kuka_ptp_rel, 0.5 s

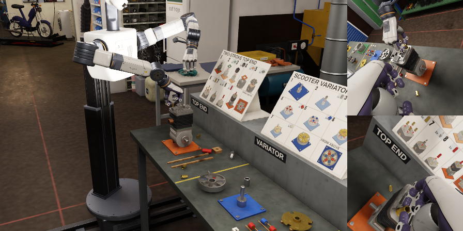R joints 107 49 -119 103 114 -37 -26, 539 -147 217, 0 0 -100, 40 92 0, 2, tips 18 34 106, 20 58 108, 7 45 63, -10 42 56, -22 42 51. L joints 118 48 -114 113 117 -45 -17, 479 97 322, 0 0 -100, -31 95 0, 15, tips 17 -26 106, 17 -68 107, 6 -43 74, -10 -40 66, -22 -40 59. Torso joints 803. Base. Camera 1370 -1502 787, -49 79 -36, 85 52 -1

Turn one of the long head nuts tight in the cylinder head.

R: PTP_REL {A1 3.04, A2 -0.50, A3 -2.93, A4 10.18, A5 -41.50, A6 -2.97, A7 64.59}
R: GRIP(0.0)
L: PTP_REL {A1 0.03, A2 0.06, A3 -0.10, A4 0.24, A5 -0.20, A6 0.16, A7 0.17}
SET_torso({t1 1.1})
